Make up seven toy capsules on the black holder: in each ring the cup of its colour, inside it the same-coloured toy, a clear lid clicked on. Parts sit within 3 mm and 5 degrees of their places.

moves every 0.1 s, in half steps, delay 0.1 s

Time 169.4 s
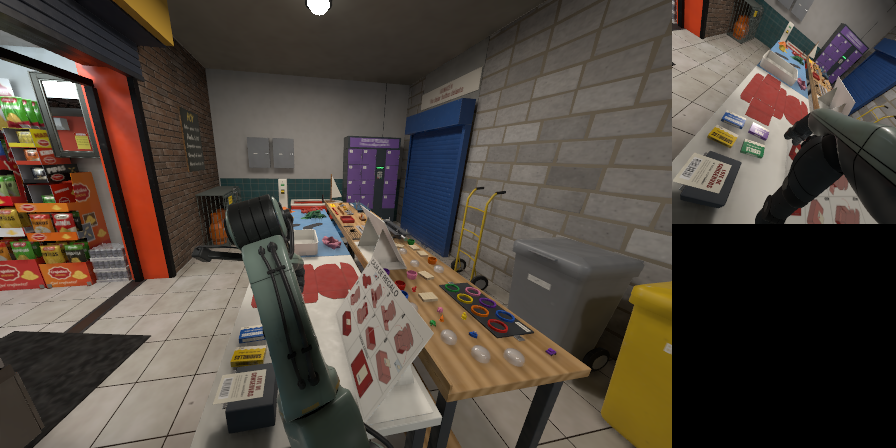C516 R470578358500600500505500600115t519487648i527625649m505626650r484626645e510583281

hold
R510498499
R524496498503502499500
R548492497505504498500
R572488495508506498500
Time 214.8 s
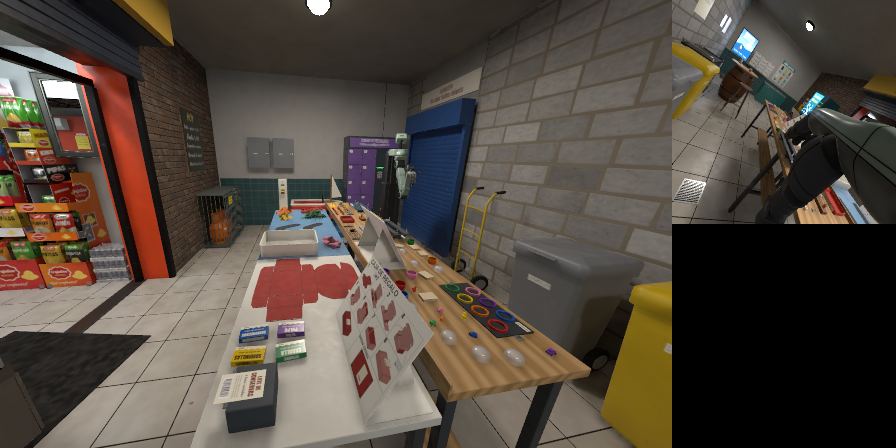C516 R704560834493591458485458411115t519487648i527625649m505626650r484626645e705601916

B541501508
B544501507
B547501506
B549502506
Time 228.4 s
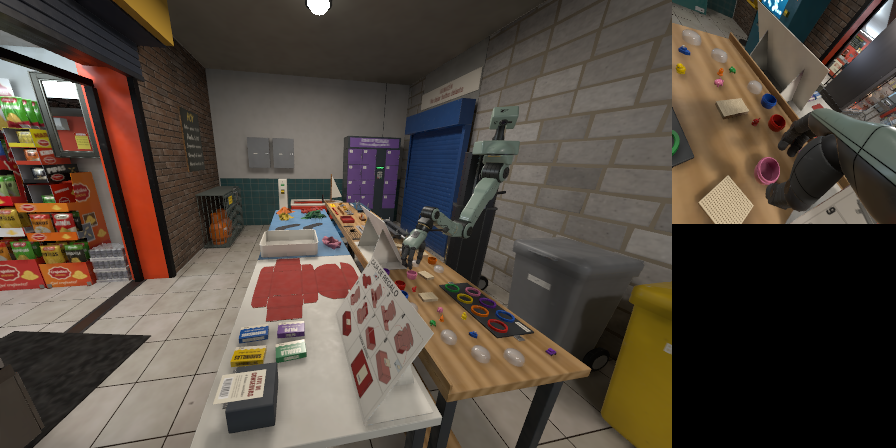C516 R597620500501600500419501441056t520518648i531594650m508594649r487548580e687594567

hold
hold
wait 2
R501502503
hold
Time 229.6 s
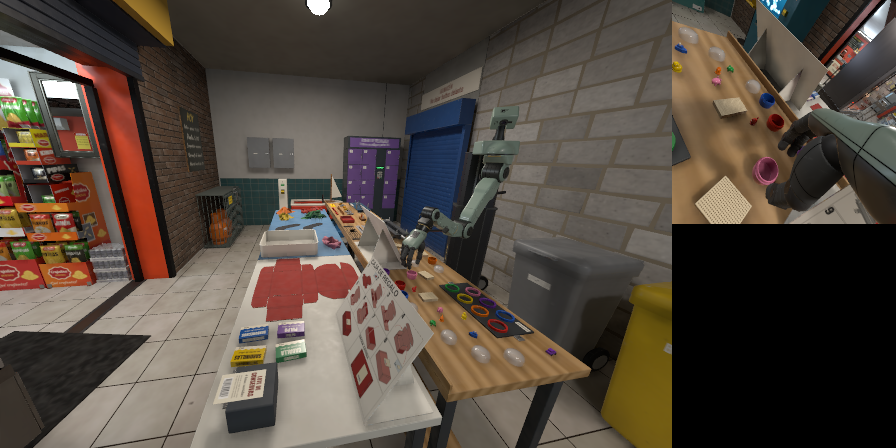C516 R597621500500600500418500442056t520518648i531594650m508594649r487548580e688595567

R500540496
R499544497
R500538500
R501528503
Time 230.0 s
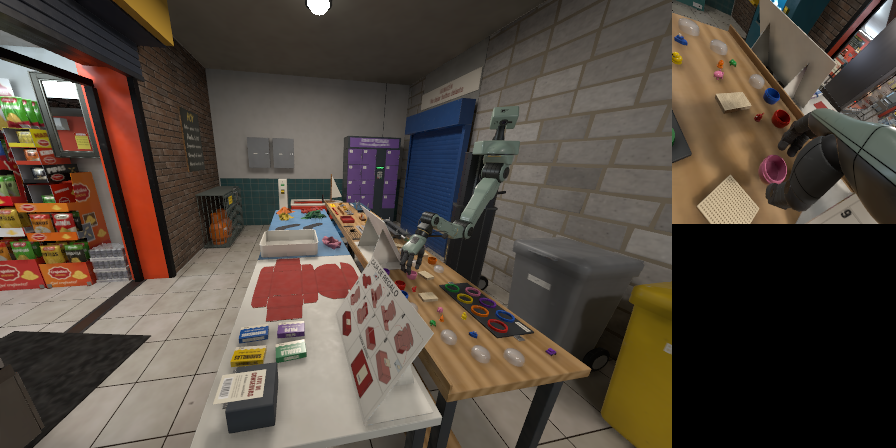C516 R597629499500600501418500442056t520518648i531594650m508594649r487548580e689596567

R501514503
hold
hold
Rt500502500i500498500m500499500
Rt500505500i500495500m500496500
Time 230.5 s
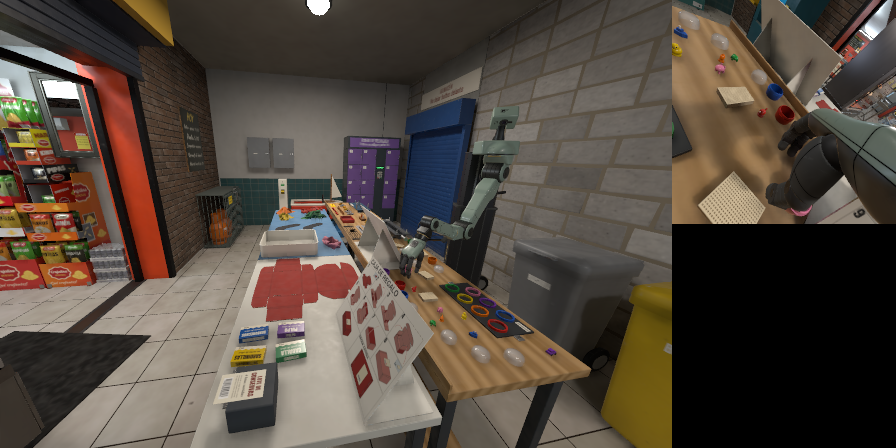C516 R597632499500600500418500442056t520519648i531594650m508594649r487548580e690596568

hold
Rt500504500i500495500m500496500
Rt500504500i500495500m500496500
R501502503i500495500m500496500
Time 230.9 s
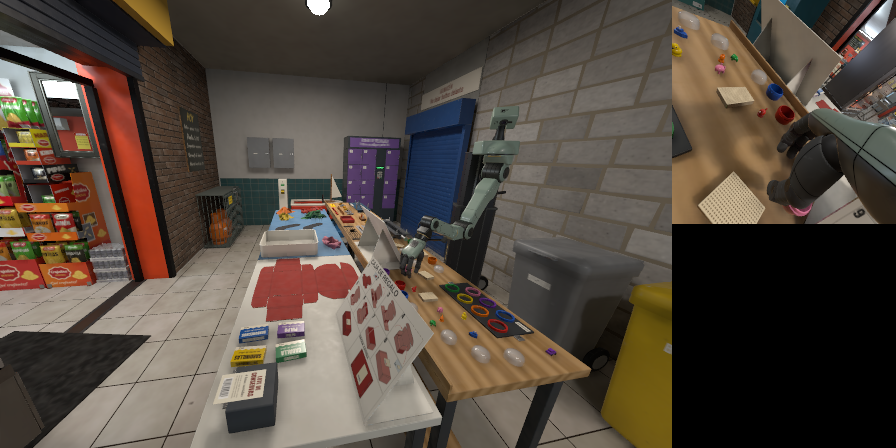C516 R597632499500600500418500442045t520524648i531587650m508589649r487548580e690596568

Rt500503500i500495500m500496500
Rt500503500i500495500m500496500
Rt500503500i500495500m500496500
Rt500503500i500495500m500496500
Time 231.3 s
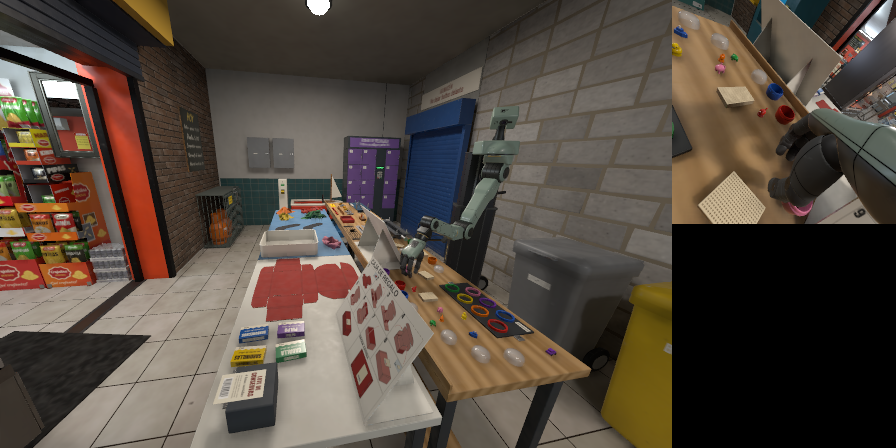C516 R597632499500600500418500442036t520527648i531581650m508584649r487548580e690596568

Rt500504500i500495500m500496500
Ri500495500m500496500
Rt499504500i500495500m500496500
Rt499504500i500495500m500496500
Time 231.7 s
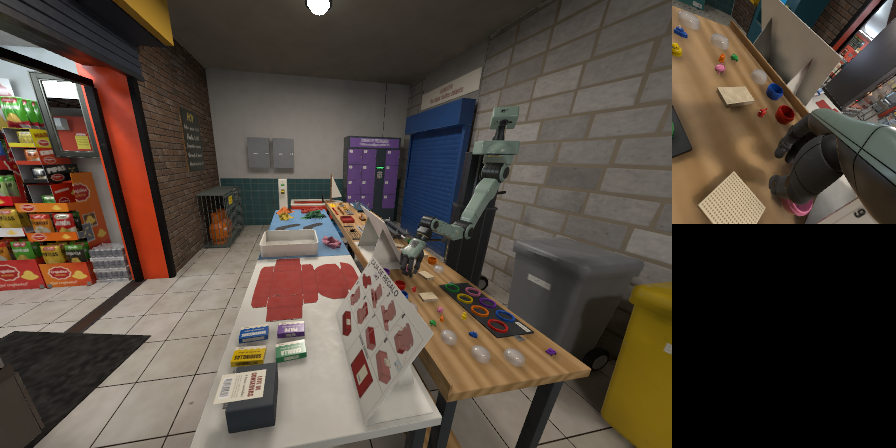C516 R597632499500600500418500442026t520531648i531575650m508579649r487548580e690596568

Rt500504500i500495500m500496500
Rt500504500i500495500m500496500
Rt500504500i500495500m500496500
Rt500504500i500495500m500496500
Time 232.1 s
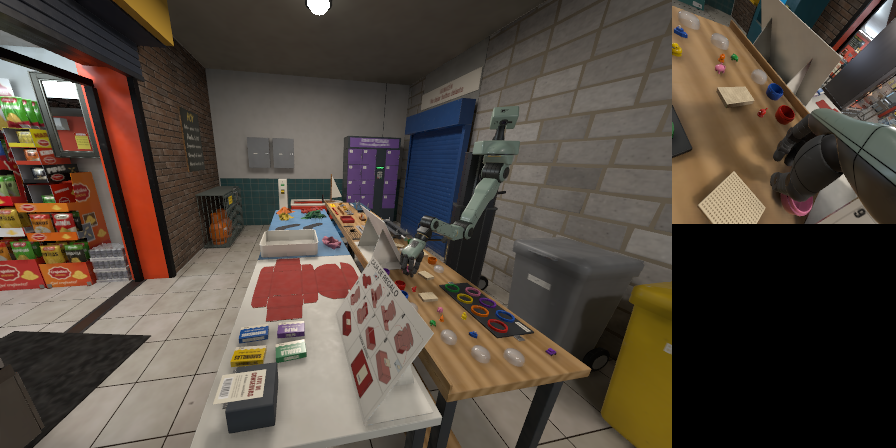C516 R597632499500600500418500442016t520536649i531569650m508574649r487548580e690596568

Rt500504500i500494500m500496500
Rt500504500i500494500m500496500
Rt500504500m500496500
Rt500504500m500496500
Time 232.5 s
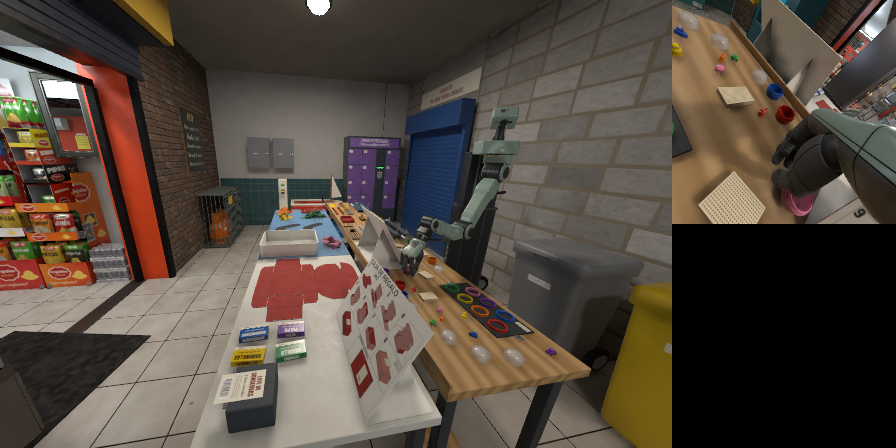C516 R597632499500600500418500442006t520541649i531562650m508569649r487548580e690596568

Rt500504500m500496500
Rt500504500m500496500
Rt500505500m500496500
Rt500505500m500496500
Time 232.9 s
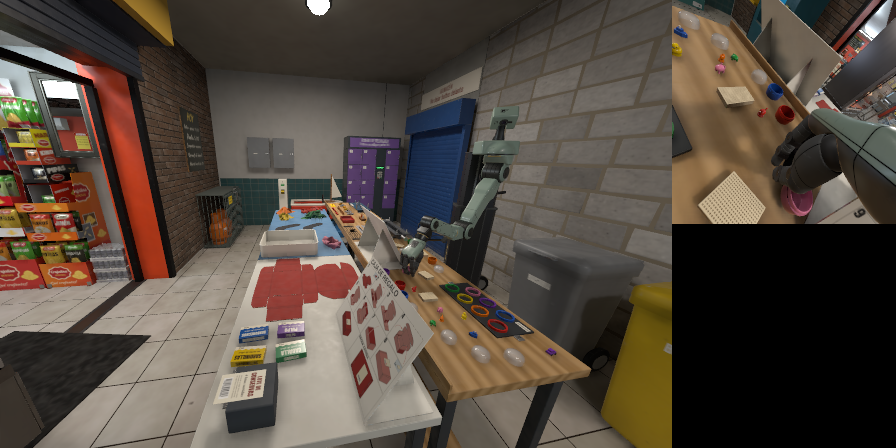C516 R597632499500600500418500442000t520546649i531561650m508564650r487548580e690596568

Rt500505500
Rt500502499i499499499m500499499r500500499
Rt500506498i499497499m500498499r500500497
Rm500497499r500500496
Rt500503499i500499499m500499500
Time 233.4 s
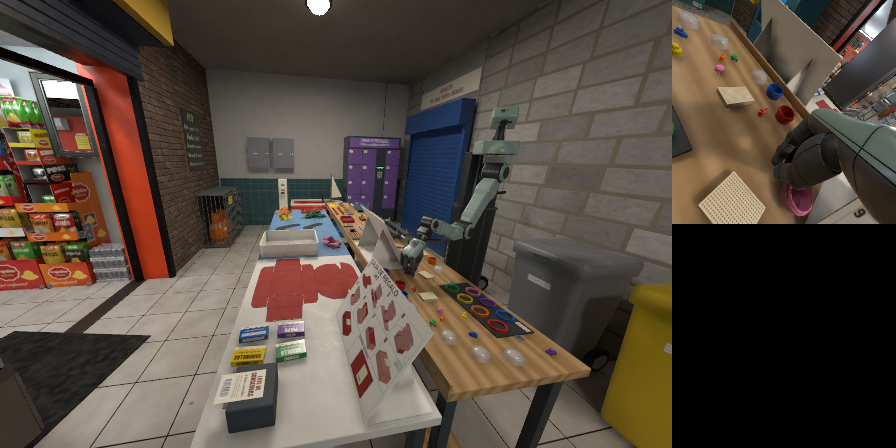C516 R597632499500600500418500442000t520549648i531561650m508562649r487548578e690596568

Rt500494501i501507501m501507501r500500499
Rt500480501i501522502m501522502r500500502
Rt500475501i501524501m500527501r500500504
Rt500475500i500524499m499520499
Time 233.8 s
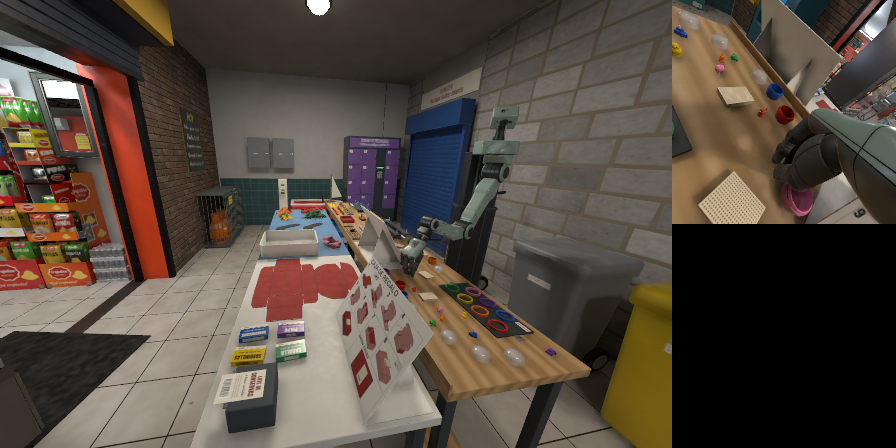C516 R597632499500600500418500442017t520538649i532574652m509575651r487548577e690596568

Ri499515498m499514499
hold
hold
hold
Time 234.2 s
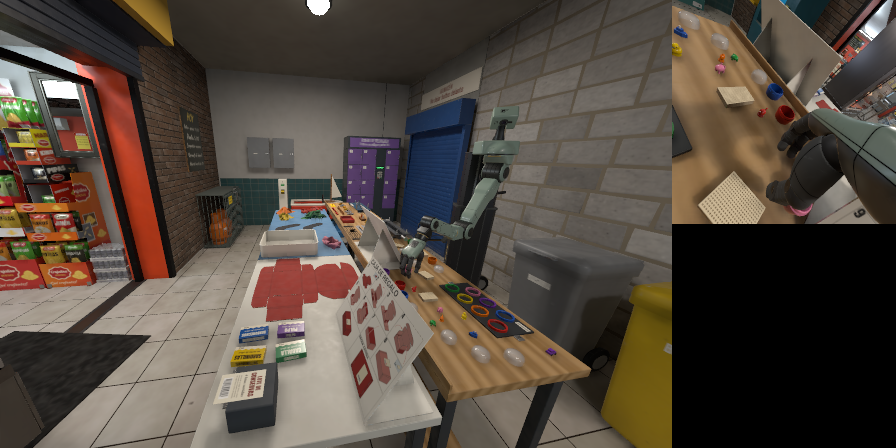C516 R597632499500600500418500442055t519519649i531594650m508593650r487548580e690596568

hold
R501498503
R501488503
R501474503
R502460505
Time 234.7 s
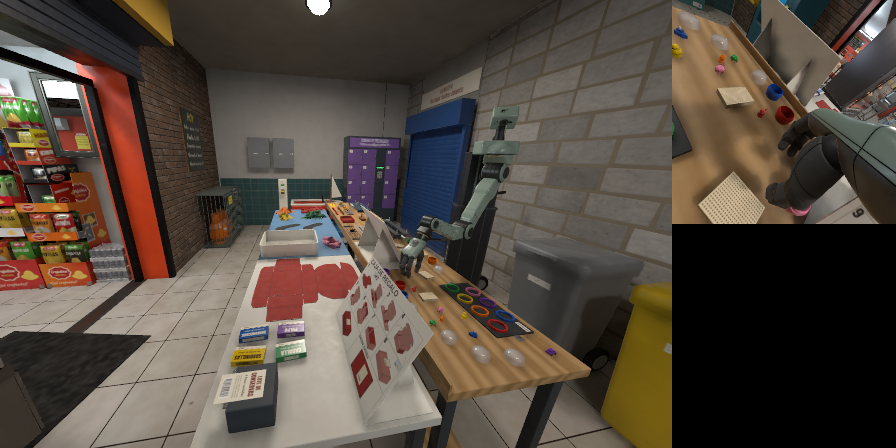C516 R597630499500600500418500442056t519518649i531594650m508594650r487548580e689596568

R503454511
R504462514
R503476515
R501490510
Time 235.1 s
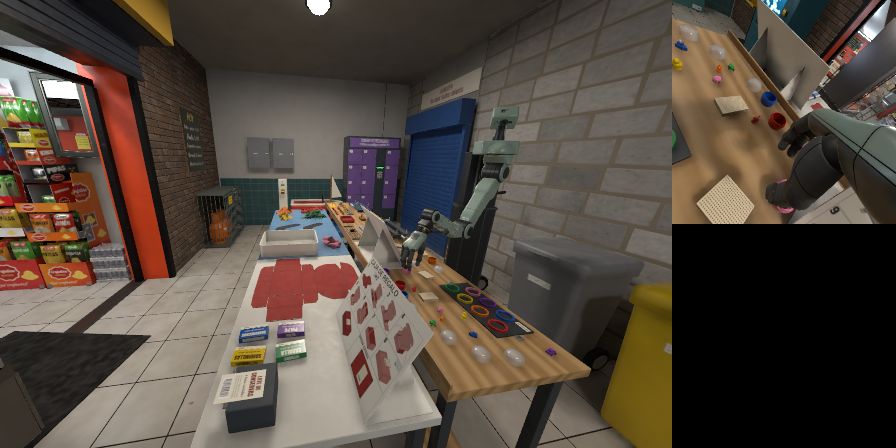C516 R598621501499600500418500442056t519518649i531594650m508594650r487548580e688595568

hold
hold
R500500509503502502500
R500500516507504504500
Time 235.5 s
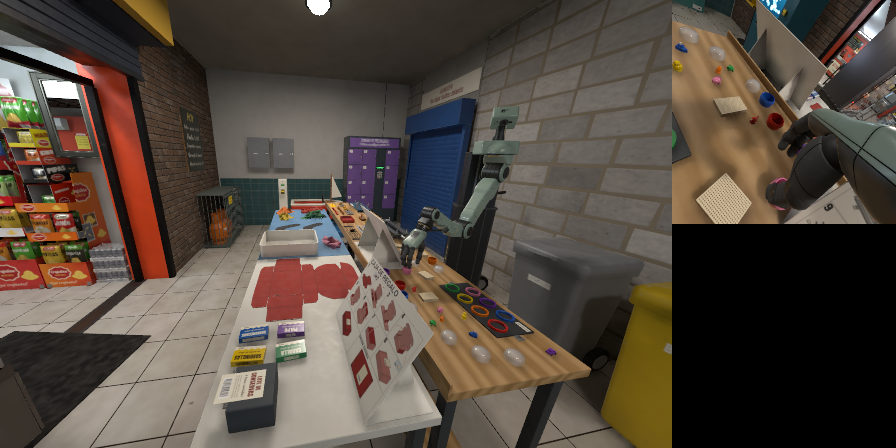C516 R597620502499600501418500443056t519518649i531594650m508594650r487548580e688595568

R502502524510506506500
R501504531516506509500
R500504532516506512500
R499504530515508511500
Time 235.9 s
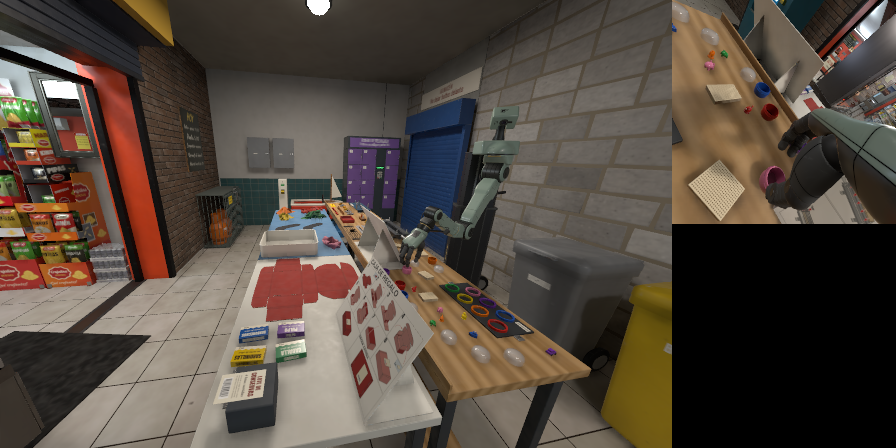C516 R597621508493599511416500446056t519518649i531594650m508594650r487548580e691597568

R501504523512506507500
R500502516509504505500
hold
hold
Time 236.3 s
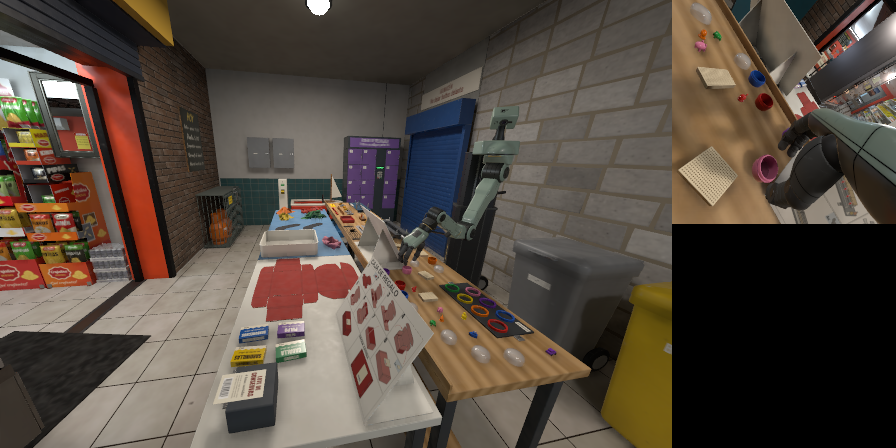C516 R597621512489598518414500449056t519518649i531594650m508594650r487548580e693598568

R501500503
hold
R501504503
R498514499
R496526495
R493538496
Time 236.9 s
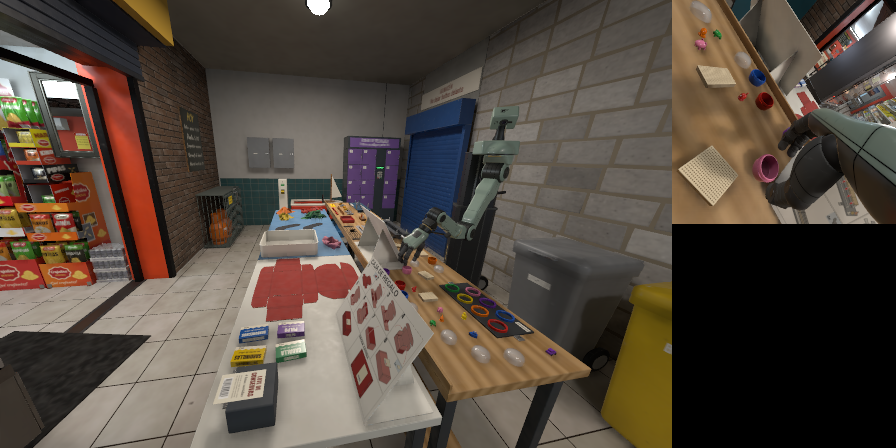C516 R597623511489598518414500449056t519518649i531594650m508594650r487548580e693598568

R494544499
R495538504
R496528507
R499516506
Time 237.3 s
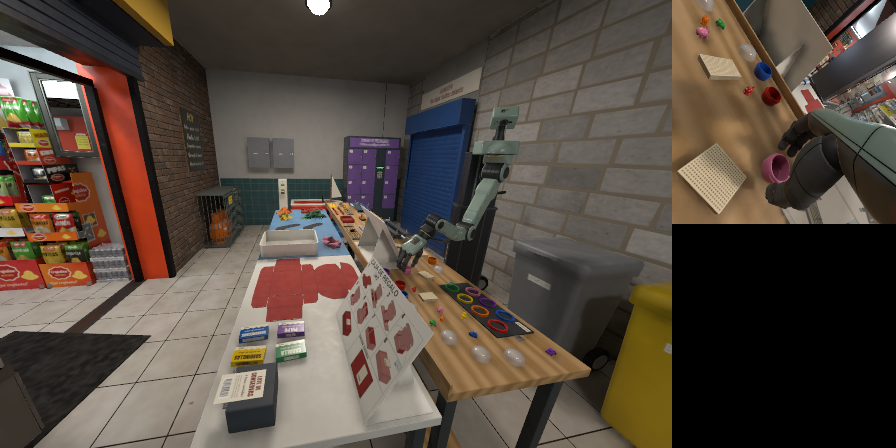C516 R595631511489598518414500449056t519518649i531594650m508594650r487548580e694599569

hold
hold
Rt500503500i500499500m500498500
Rt500507500i500495500m500495500
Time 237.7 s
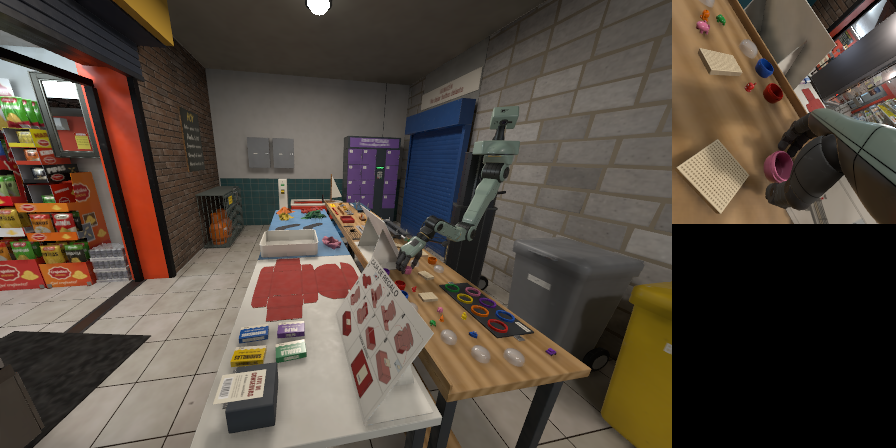C516 R595632511489598518414500449056t520519649i531594650m508594650r487548580e694599569

hold
Rt500505500i500496500m500495500
Rt500504500i500496500m500495500
Rt500504500i500496500m500495500
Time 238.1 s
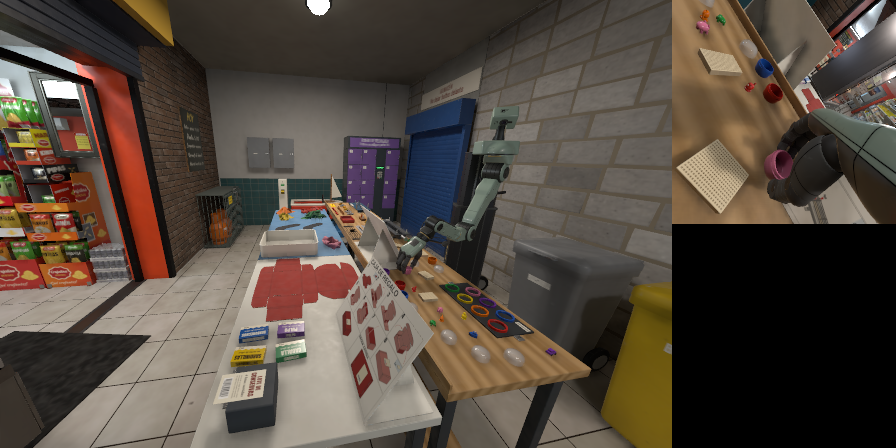C516 R595632511489598518414500449044t520525649i531589650m508588650r487548580e694599569

Rt500499500i500496501m501500500
Rt500504499i499500500m500499499r500500499
Rt500508499i499499500m500497499r500500496
Rt501508498m500497499
Rt501508499i500497499m500496499r500500496
